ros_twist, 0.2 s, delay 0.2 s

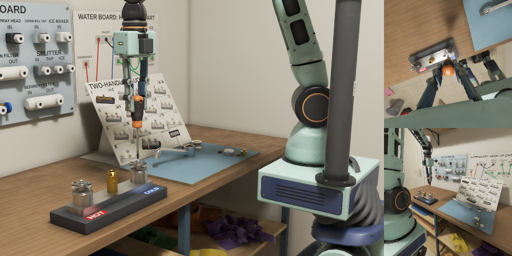R 420 235 261, -1 0 -100, -12 -99 0, 31. Base. Camera -403 1182 467, 55 -81 -21, -82 -57 1

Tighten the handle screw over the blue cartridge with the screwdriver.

twist: {linear: {x: -0.006, y: 0.007, z: 0.002}, angular: {x: 0.00, y: 0.00, z: 1.97}}
gripper: {position: 0.000}
cmd_vel: {linear: {x: 0.000, y: 0.000}, angular: {z: 0.00}}
